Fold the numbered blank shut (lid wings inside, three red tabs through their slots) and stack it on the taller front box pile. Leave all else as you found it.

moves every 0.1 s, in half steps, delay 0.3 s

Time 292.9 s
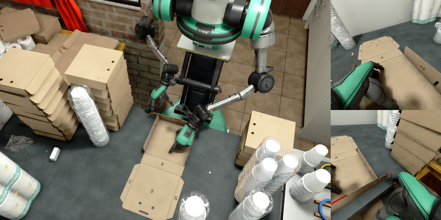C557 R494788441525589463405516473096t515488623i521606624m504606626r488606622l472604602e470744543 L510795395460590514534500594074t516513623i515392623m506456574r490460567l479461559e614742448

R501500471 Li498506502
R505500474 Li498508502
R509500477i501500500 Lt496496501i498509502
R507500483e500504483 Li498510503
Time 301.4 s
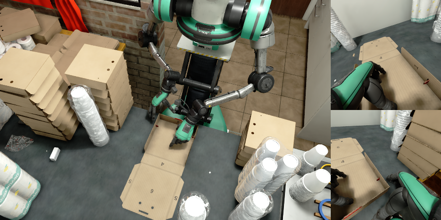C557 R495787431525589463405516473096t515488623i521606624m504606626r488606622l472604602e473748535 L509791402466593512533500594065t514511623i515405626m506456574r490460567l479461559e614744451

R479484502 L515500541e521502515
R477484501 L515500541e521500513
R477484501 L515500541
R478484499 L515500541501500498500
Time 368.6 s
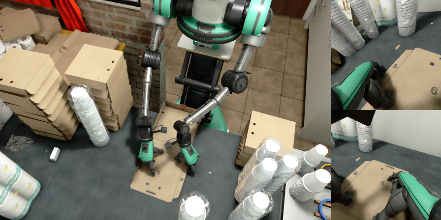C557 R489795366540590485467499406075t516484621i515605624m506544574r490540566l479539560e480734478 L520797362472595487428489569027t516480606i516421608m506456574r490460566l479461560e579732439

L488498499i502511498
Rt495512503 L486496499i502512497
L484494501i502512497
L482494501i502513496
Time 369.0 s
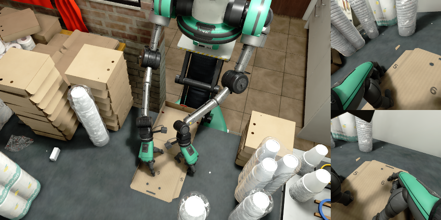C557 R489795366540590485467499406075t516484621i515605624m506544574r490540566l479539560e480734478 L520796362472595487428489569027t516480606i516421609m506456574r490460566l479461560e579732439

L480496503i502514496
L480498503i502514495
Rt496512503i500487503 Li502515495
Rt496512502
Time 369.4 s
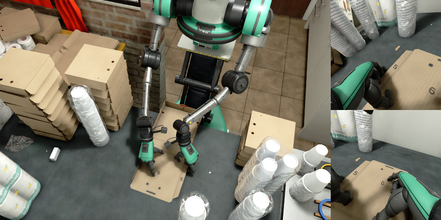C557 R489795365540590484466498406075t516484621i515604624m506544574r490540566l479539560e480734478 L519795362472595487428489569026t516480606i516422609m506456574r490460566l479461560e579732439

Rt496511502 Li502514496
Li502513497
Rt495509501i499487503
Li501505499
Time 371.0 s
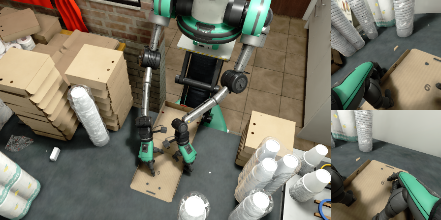C557 R489795366540590485467499406075t517484621i515604624m506544574r490540566l479539560e480734478 L517794363471595487429488569024t516480606i516426608m506456574r490460566l479461560e578732439

Rt496510502 Li500500499
hold
Li500501499
hold
hold
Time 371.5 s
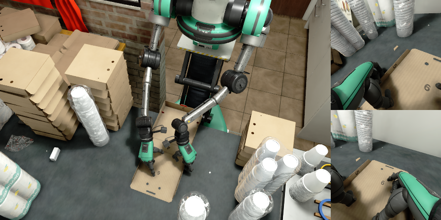C557 R489795366540590485467499406075t517484621i515604624m506544574r490540566l479539560e480734478 L517794363471595487429488569024t516480606i516425608m506456574r490460566l479461560e578732439

L495502496506500509500
Rt495510502 L491500498510500520500i500502500
L488500499511500526500
L486500499510500527500
L482502501509500522500i500503499
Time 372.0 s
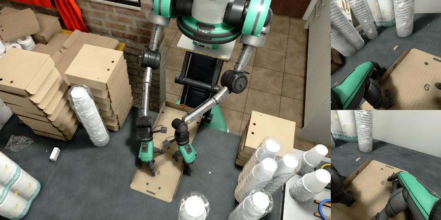C557 R489795366540590485467499406075t517484621i515604624m506544574r490540566l479539560e480734478 L516794363467594489430483569024t516480606i516425608m506456574r490460566l479461560e580733440

L478506503507500518500i500504499
L475510504505502514500i501505499e501500498
L478512503503502510500
L486516502i500505500
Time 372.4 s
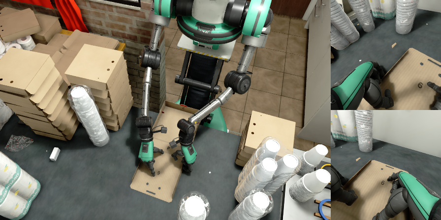C557 R489795366540590485467499406075t516484621i515604624m506544574r490540566l479539560e480734478 L514793364452588494433468567025t516480606i516423608m506456574r490460566l479461560e583735441

L490520500503500502500
Li500501501
hold
Ri499487503 Li500499501
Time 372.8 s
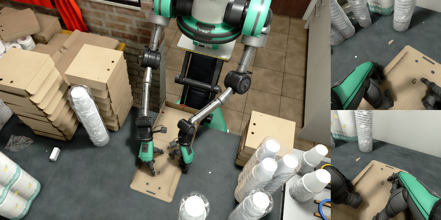C557 R489795366540590485467499406075t516484621i515604624m506544574r490540566l479539560e480733478 L510794365447585496436463567023t516480606i517429606m506456574r490460566l479461560e582735441

Li499498502
Li499497502
hold
Li499497501
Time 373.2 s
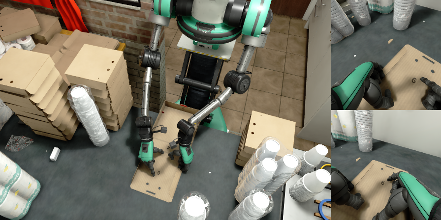C557 R489795366540590485467499406075t516484621i515604624m506544574r490540566l479539560e480733478 L510795365447584496436463567022t516480606i517429607m506456574r490460566l479461560e582734441

L498512496i499497501
Li499496501
hold
Rt495509502 Li499496502
Li499496502
L501512496
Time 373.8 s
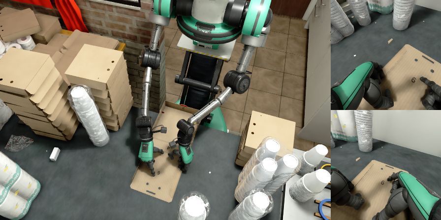C557 R489795366540590485467499406075t517484621i516604624m506544574r490540566l479539560e480733478 L510795365447584496436463567023t516480606i517428607m506456574r490460566l479461560e582734441

Ri498487503 Li499495502
hold
Rt495509501
Rt495508501
Li499495503
Rt496509502 Li499494503
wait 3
L502512494
hold
Li499494502
hold
Rt495508501
Li499493502
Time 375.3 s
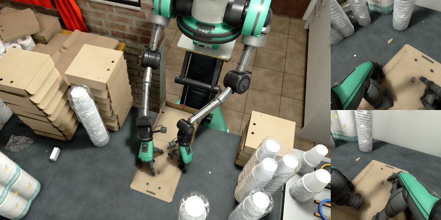C557 R489795366541590485467499406074t517485621i515605624m506544574r490540566l479539560e480733478 L510794365446584496436463567024t516480606i516426608m506456574r490460566l479461560e582735441

Ri497487503
Rt495509502
L502512494
Rt496509502
Rt496509502 L502510494501500498500
L503494492501500496500
Ri498488502 L506476492499500492500
L514458488496500482500i499498501
L521452485493500475500i500501500
L516468489494500481500i501504499
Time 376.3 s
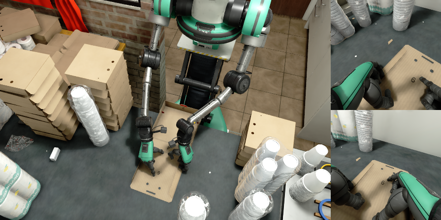C557 R489795366540590485467499406074t517484621i515604624m506544574r490540566l479539560e480733478 L510792365449586495435465567027t516480606i516421609m506456574r490460566l479461560e582734440

Ri498487503 Li501505498
L499504494
hold
Li500501500
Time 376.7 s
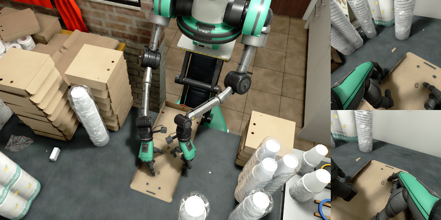C557 R489795366540590485467499406075t517484621i515604624m506544574r490540566l479539560e480734478 L514785364460591492431476568025t516480606i516424609m506456574r490460566l479461560e582733439

hold
hold
hold
hold
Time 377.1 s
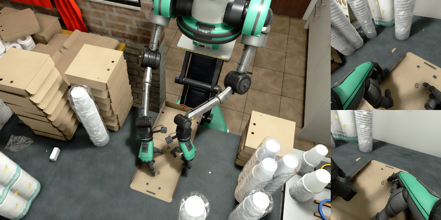C557 R489795366540590485467499406075t517484621i515604624m506544574r490540566l479539560e480734478 L514785364460591492431476568024t516480606i516426608m506456574r490460566l479461560e582733439

hold
hold
hold
hold
hold
hold
hold
Ri499487503
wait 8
Ri498487503
hold
hold
Rt495509501
hold
hold
hold
hold
hold
Rt495509502
hold
hold
Rt495510502
hold
Ri497487502
hold
hold
hold
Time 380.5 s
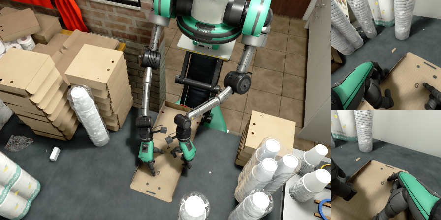C557 R489795366540590485467499406075t517484621i515604624m506544574r490540566l479539560e480734478 L514785364460591492431476568024t516480606i516426608m506456574r490460566l479461560e582733439

Ri498487503
hold
hold
Rt495510502
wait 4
Rt495511503
hold
hold
hold
Rt495511502
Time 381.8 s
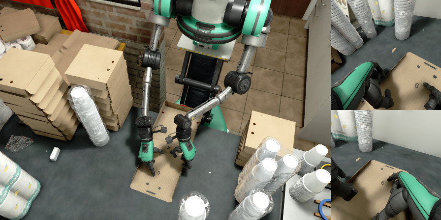C557 R489795365540590484467498406075t517483621i515603624m506544574r490540566l479539560e480734478 L514785364460591492431476568024t516480606i516426608m506456574r490460566l479461560e582733439

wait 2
Rt495509501
Ri499487503
Rt496508501
hold
Rt496509502
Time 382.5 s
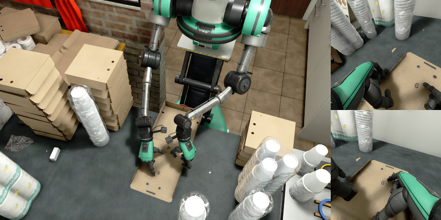C557 R489795366540590485467499406074t517484621i515604624m506544574r490540566l479539560e480733478 L514785364460591492431476568024t516480606i516426608m506456574r490460566l479461560e582733439

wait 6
Ri497487502
Rt495509501
hold
hold
Ri498487503
hold
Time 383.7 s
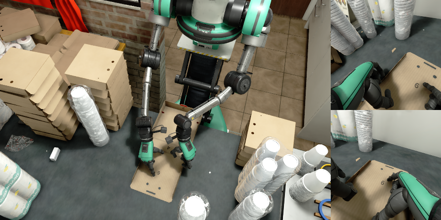C557 R489795366540590485467499406075t517484621i515604624m506544574r490540566l479539560e480734478 L514785364460591492431476568024t516480606i516426608m506456574r490460566l479461560e582733439

hold
hold
Rt496509502
hold
hold
Rt496510502
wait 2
R502536507 L499506492498498499500
R502528507503500500500 L501506488495498496500
R501518506t496510502 L502508484494496495500
R501508506 L503508485494496495500
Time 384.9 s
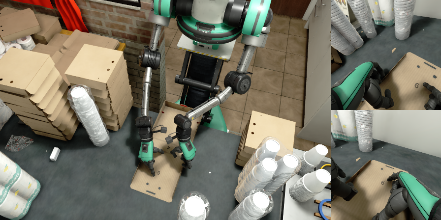C557 R489795366540590485467499406074t517484621i515604624m506544574r490540566l479539560e480734478 L514785363460591491431477568024t516480606i516426608m506456574r490460566l479461560e582733439

R507498515500502500500 L501504488494496498500
R511488528 L503504490494496498500
R520478544500500497500t498501500i500494501e474526553 L503502490492496497500
R527474557499500492500t501496500i501504499e468526563 L503502492494496495500
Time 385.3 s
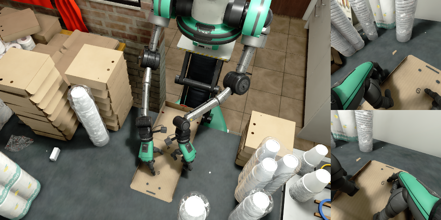C557 R490794366540590485467499406063t515492623i514597626m506544574r490540566l479539560e479735480 L515786360463592486428481567024t516480606i516426608m506456574r490460566l479461560e581732438

R539480576500500490500t502494500i502512498e476532579 L503504492494494495500
R545486588500500490500i502513497 L503504490492494497500
R547492594498500489500i501508498 L504504491494496495500
R550496594497500488500i500503499 L504502491494496495500
